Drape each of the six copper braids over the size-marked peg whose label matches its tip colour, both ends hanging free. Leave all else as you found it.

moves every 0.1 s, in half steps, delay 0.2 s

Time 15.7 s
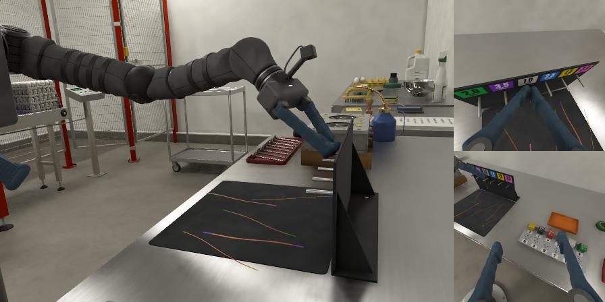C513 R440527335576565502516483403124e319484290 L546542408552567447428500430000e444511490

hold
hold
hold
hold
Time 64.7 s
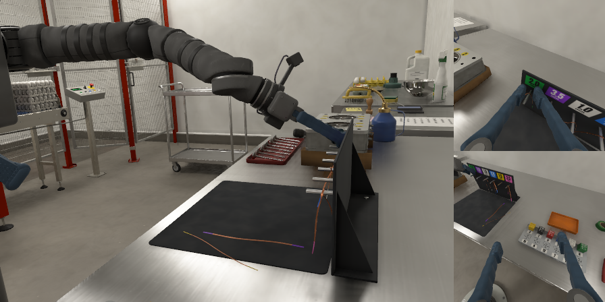C513 R440527335576565502516483403124e319484290 L557541433585553501501500400017e449483492

L450476498486496507500
L432486481478492514500
L418494463469488518500
L412504446463486521500
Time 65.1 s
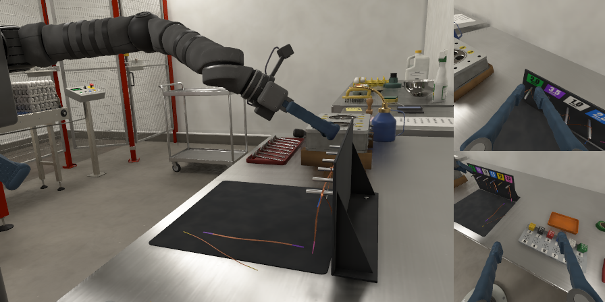C513 R440527335576565502516483403124e319484290 L547537432582557498504491400022e449477499

L413510439462486522500
L417516432461486524500
L421520428461486524500e501510493
L425524423460486523500e501516488
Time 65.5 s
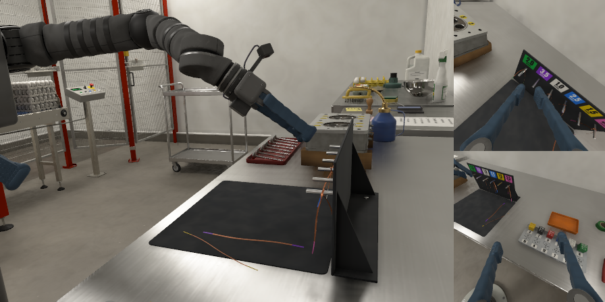C513 R440527335576565502516483403124e319484290 L534538424576565492513473404022e449477501

L427528422462486522500
L427532422462486522500
L430534423460486523500
L433538424460486523500
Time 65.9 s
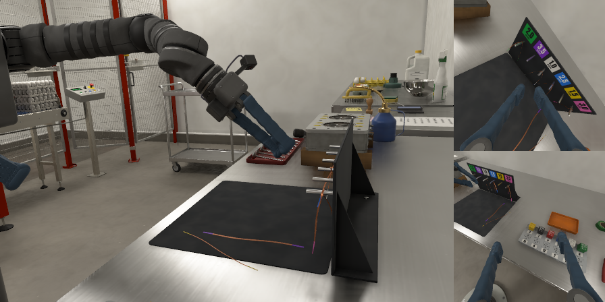C513 R440527335576565502516483403124e319484290 L522542411568571483525455414022e449480499

L436542422460486523500
L440550425462488522500
L444558430462488522500
L453562443461486520500
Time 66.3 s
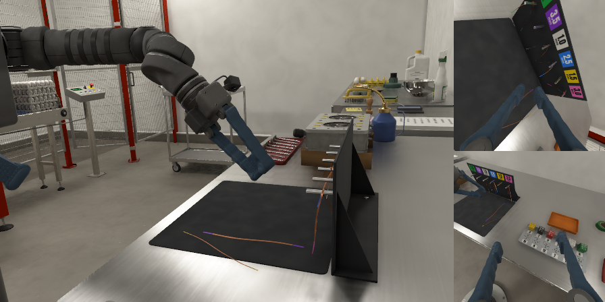C513 R440527335576565502516483403124e319484290 L510549398560575471539441429022e449489496

L464562455461486520500
L478552471466488517500
L490540485473492514500
L496522493484496508500
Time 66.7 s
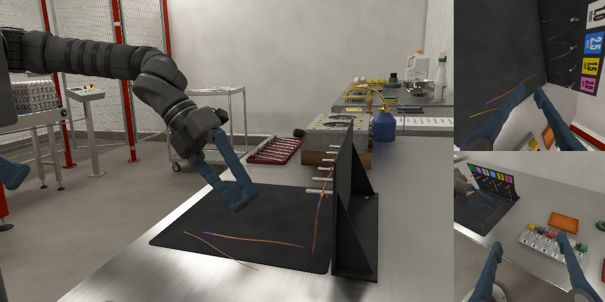C513 R440527335576565502516483403124e319484290 L503560390554574460552434446022e447502496

L497510499491498505500
L500502500e500498504
hold
hold
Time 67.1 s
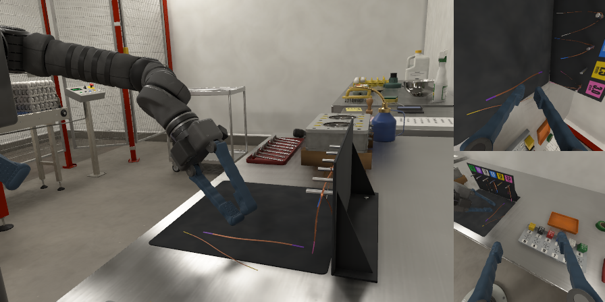C513 R440527335576565502516483403124e319484290 L503562389552573455556432452022e446506498

hold
L500512500
L500524500
L497530499
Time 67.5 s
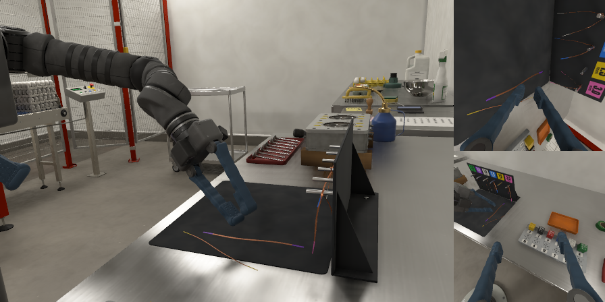C513 R440527335576565502516483403124e319484290 L503563389552573455556432452022e446506498

L500528500
L500522500
L500520500503500501500
L498516501510500511500
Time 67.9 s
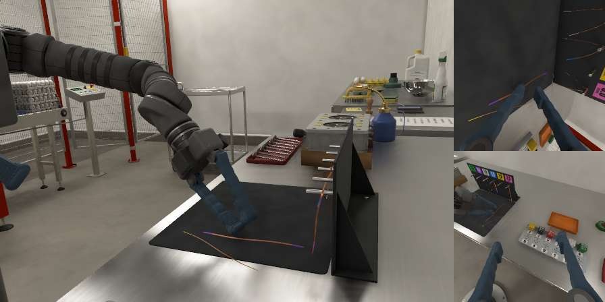C513 R440527335576565502516483403124e319484290 L503567389552573455556432452022e446509498

L495514503517500521500
L487512505523500529500
L477512507528502533500
L465512511529502535500
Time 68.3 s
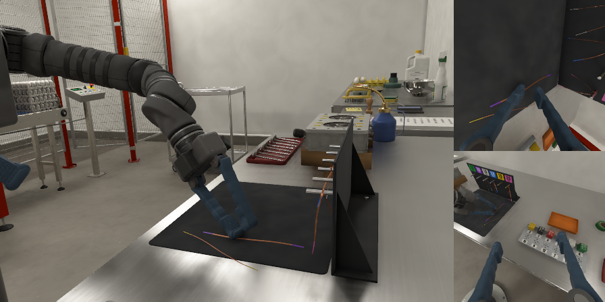C513 R440527335576565502516483403124e319484290 L502570389543582463562443446020e446506493

L457512513529502535500
L454512514529502535500
L452512515529502535500
L452512515530500537500
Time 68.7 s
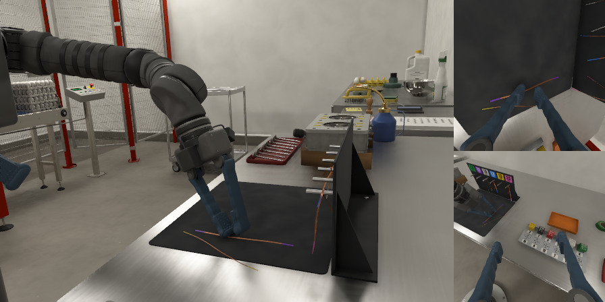C513 R440527335576565502516483403124e319484290 L497570391529592475569462439020e446499484

L454512516530500537500
L462514513531500534500
L471512510528500533500
L480512505519500524500
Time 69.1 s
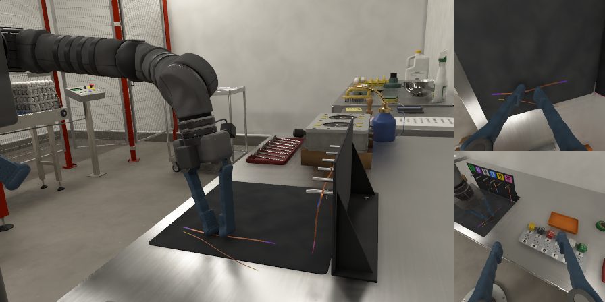C513 R440527335576565501516483403124e319484290 L491572394510599491574486435020e444495472

L489512501512500514487
hold
hold
hold
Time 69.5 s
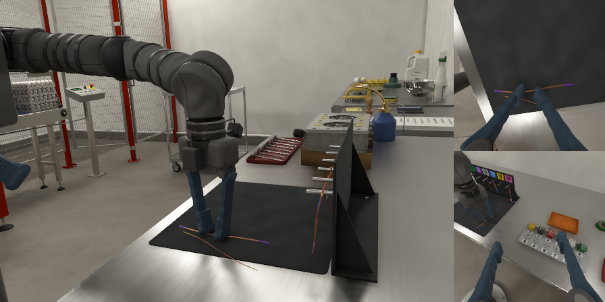C513 R440527335576565502516483403124e319484290 L490572394500600500575499434020e440494460

L498510501500500500497
hold
L500506500500500500507
hold
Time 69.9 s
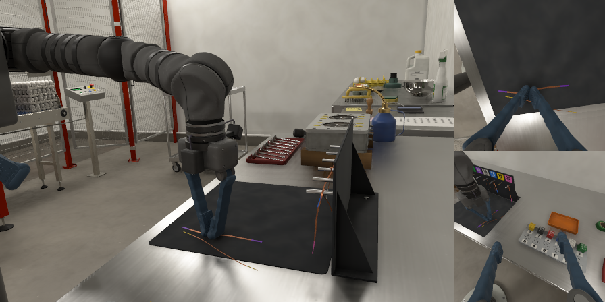C513 R440527335576565502516483403124e319484290 L489573394500600500575500434000e440495460

hold
hold
L498506501500500500495
hold
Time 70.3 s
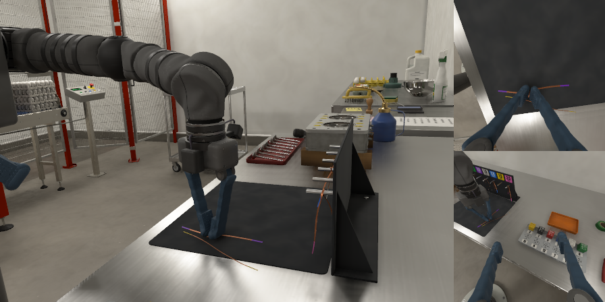C513 R440527335576565502516483403124e319484290 L489573394500600500575500434002e440495460

hold
hold
hold
hold
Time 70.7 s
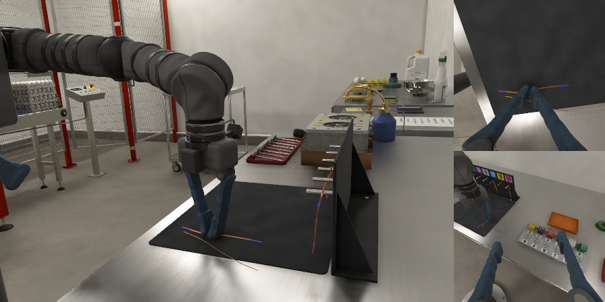C513 R440527335576565502516483403124e319484290 L489573394500600500575500434000e440495460

hold
L500494500
L500482500
L501468502501504497500
L504454503499510494500
L508446507500522487500
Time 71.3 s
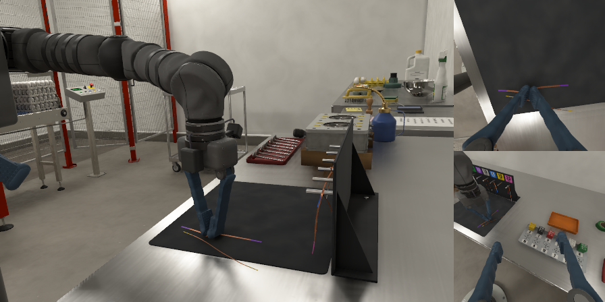C513 R440527335576565502516483403124e319484290 L489571394500600500575500434000e440493461

L513440509500532482500
L519438515501538479500
L523438520502540477500
L528442524502540477500
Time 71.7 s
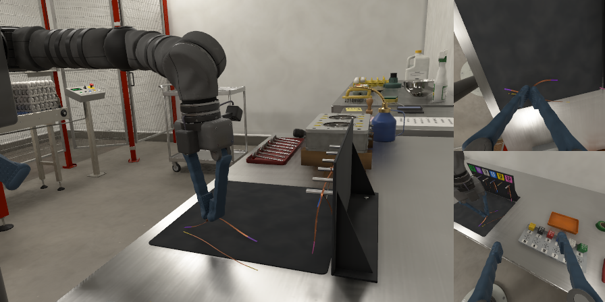C513 R440527335576565502516483403124e319484290 L491561396510600499563493423000e444486468

L532446528501540475500
L536450531501540475500
L539454534501540475500
L542456535502540477500
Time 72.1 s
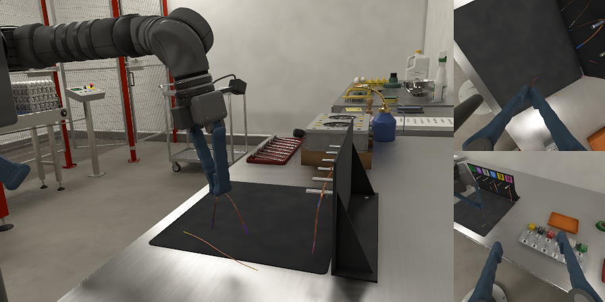C513 R440527335576565502516483403124e319483290 L495552399522598496544487411000e446479478

L545460536502540477500
L548462536501540475500
L548466536501540475500
L548468538501542475500
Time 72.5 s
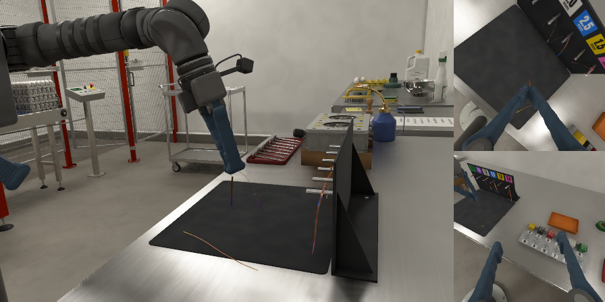C513 R440527335576565502516483403124e319483290 L503545405534594490520483404000e448476489

L550470537501542475500
L551474539501540475500
L551476539501540475500
L553478538501540475500
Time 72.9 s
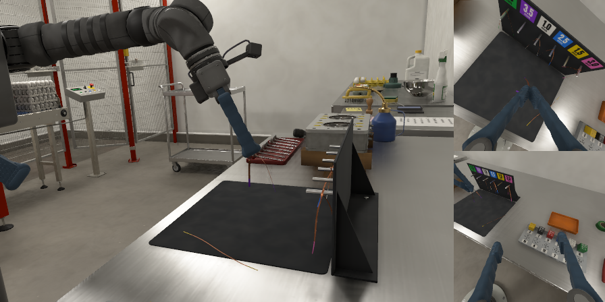C513 R440527335576565502516483403124e319483290 L512539412545587480490482402000e448475501

L555480537499540476500
L555482537499540476500
L556484536501542475500
L556486535501542475500
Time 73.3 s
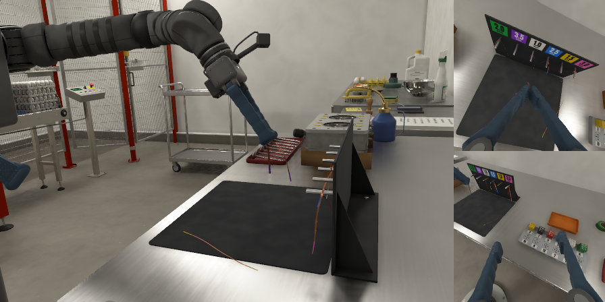C513 R440527335576565502516483403124e319483290 L520536417550581470468485406000e448477511

L559488533501540475500
L562490529500540473500
L562494525501538475500
L556496514500534478500
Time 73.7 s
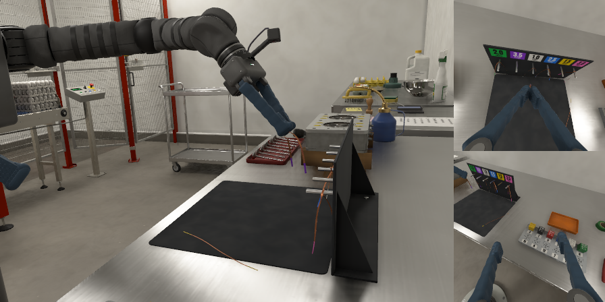C513 R440527335576565502516483403124e319484290 L530534423552574458445492417000e447481518

L552500505500526482500
L552504492499516489500
L556512483
L554522479
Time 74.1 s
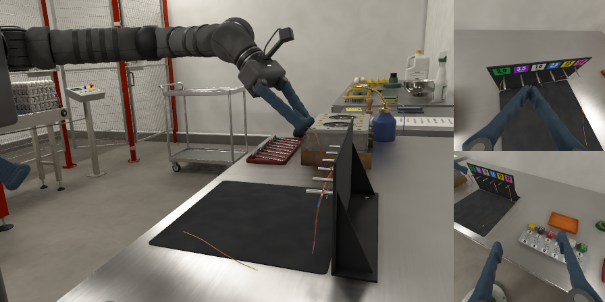C513 R440527335576565502516483403124e319484290 L539533425552568448430499429000e447486517

L546530481
L534534487499500498500
L522534491
L513530495
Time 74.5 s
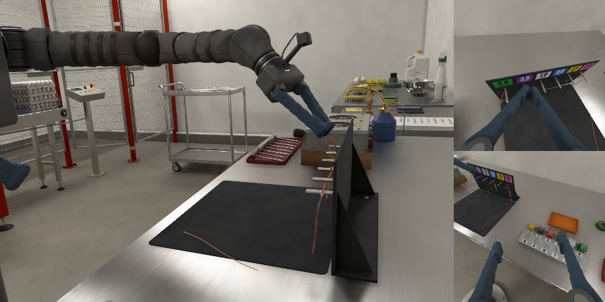C513 R440527335576565502516483403124e319484290 L548537422551567447428499430000e449490506

L508522498
L504514498
hold
L500502500
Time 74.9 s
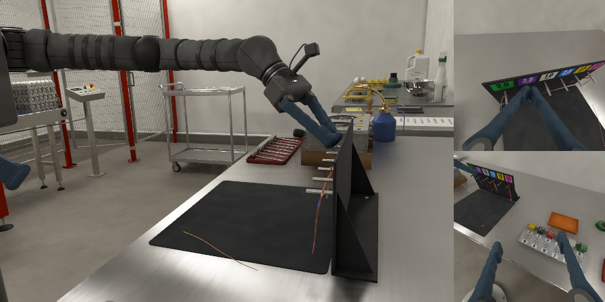C513 R440527335576565502516483403124e319484290 L550542421552567446428500430000e448493504

hold
hold
L504500498494500492500
L504498496486500485500
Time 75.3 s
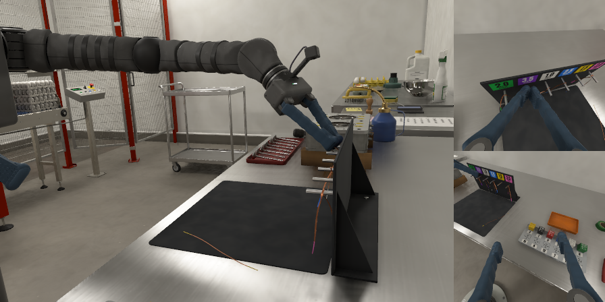C513 R440527335576565502516483403124e319484290 L550542421552567446428500430000e448493504

L506498495480500479500
L506496495478500478500
L504496494483500484500
hold
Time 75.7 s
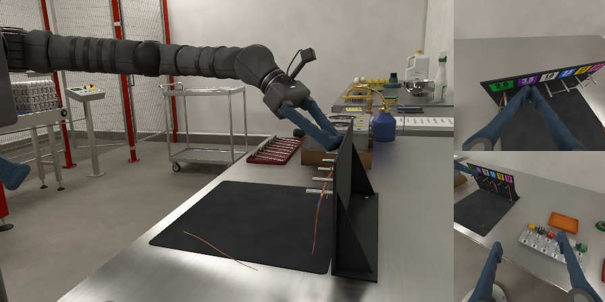C513 R440527335576565502516483403124e319484290 L551542420557558442428500430000e447498509

hold
hold
hold
hold
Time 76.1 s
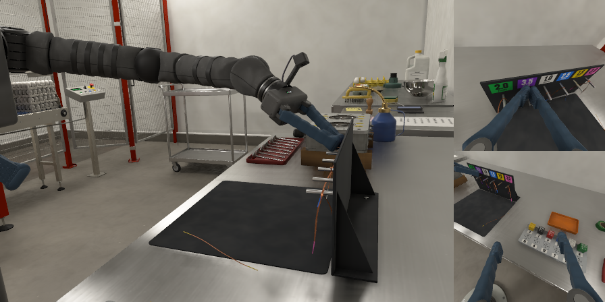C513 R440527335576565502516483403124e319484290 L551541419560551439428500430000e447500511

hold
L501500502500500500517
hold
hold
L500500500
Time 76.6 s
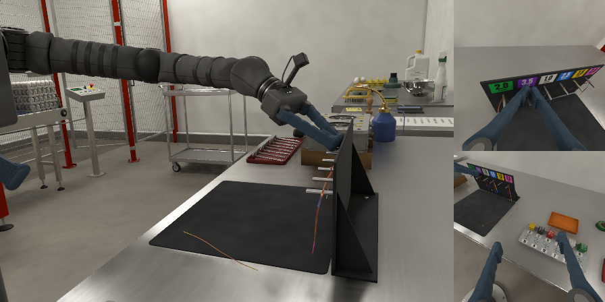C513 R440527335576565502516483403124e319484290 L551541419560551438428500430001e447500511

hold
hold
hold
hold
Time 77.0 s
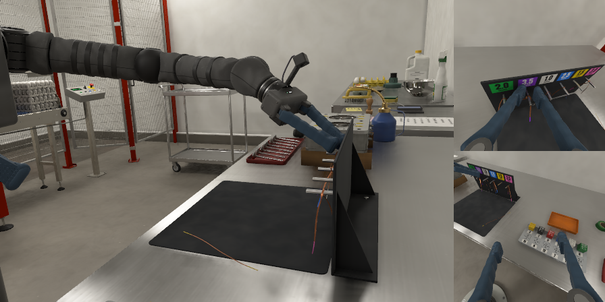C513 R440527335576565502516483403124e319484290 L551542419560551438428500430017e447500511

hold
hold
hold
hold
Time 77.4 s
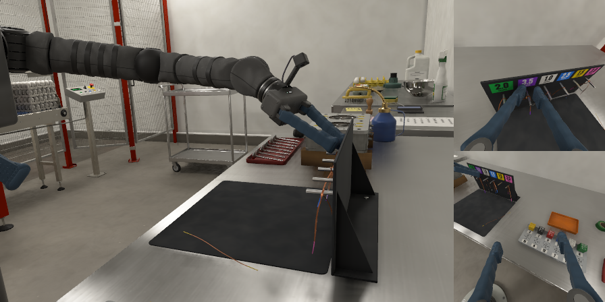C513 R440527335576565502516483403124e319484290 L551541419560551438428500430017e447500511

hold
hold
hold
hold
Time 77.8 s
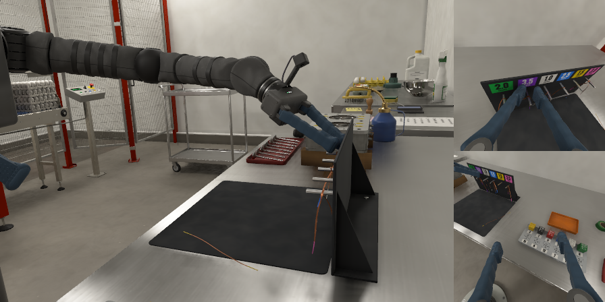C513 R440527335576565502516483403124e319484290 L551541419560551438428500430017e447500511

hold
hold
hold
hold
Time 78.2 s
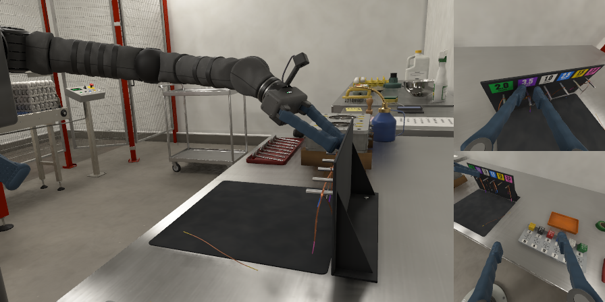C513 R440527335576565502516483403124e319484290 L551541419560551438428500430017e447500511

hold
hold
hold
L491488505500500500505
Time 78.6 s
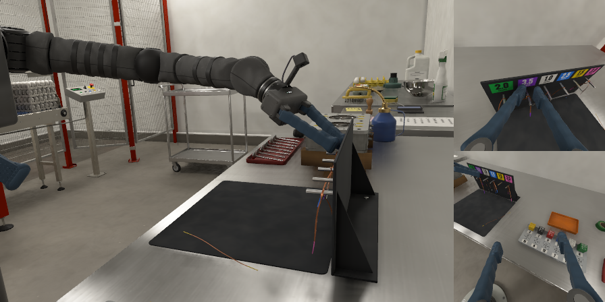C513 R440527335576565502516483403124e319484290 L551541419560551438428500430017e447500511

L480474505
L463470507497496508500
L446476500495494516500
L427486488490488525500
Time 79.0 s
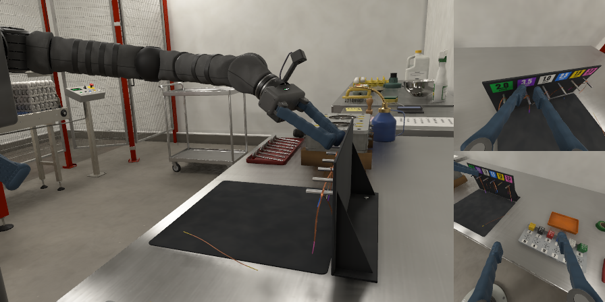C513 R440527335576565502516483403124e319484290 L549539420560552439429499430022e447498515

L412496473488484533500
L405502458487480540500e499476516
L406508451486478543500e503480501
L405514445484478544500e504488489
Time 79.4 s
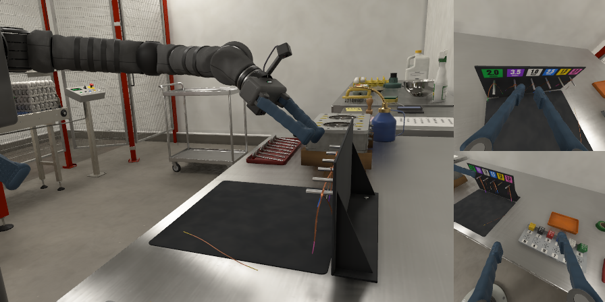C513 R440527335576565502516483403124e319484290 L535537417556558440437483425022e446494520

L408520441484480544500
L410522438484480544500
L414526436484480544500
L415530433484480544500
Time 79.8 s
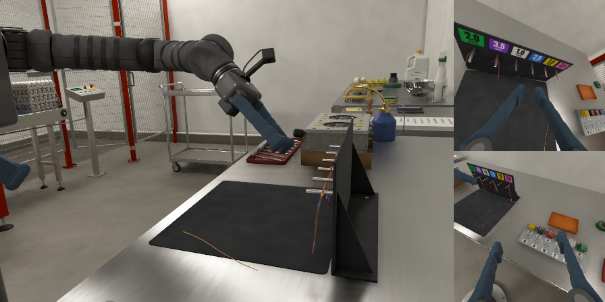C513 R440527335576565502516483403124e319484290 L520540408547566441454462420022e447493518

L416534435486478543500
L417540434486478543500
L422544434486478543500
L426552437483480542500
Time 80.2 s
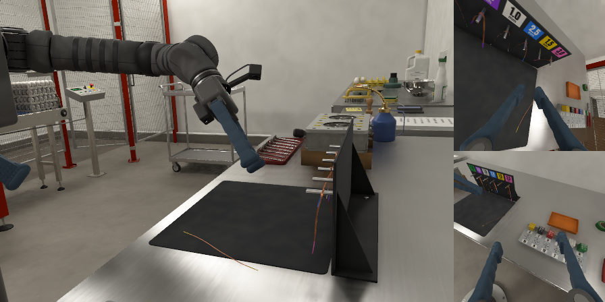C513 R440527335576565502516483403124e319484290 L505545397537571441476446419022e447496512

L430558441483480542500
L441562449483480542500
L455564460485480541500
L472554476487482536500
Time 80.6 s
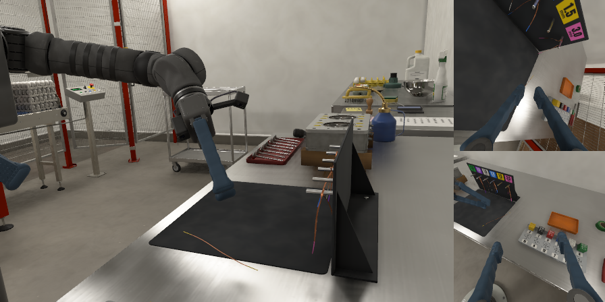C513 R440527335576565502516483403124e319484290 L493554387527574438500436423022e447504506

L485540488489486528500
L494522496493492517500
hold
L500504500
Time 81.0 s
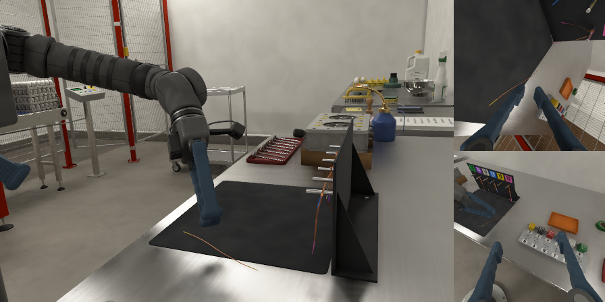C513 R440527335576565502516483403124e319484290 L489562384519574436519433428022e445511503

hold
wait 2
L500512500
L500524500
L500530500
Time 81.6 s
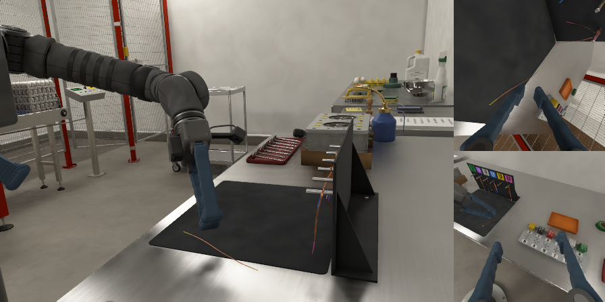C513 R440527335576565502516483403124e319484290 L489562384518574435520433429022e445512503

L500528500
L500524500
L500520500503498501500
L498516501516498505500
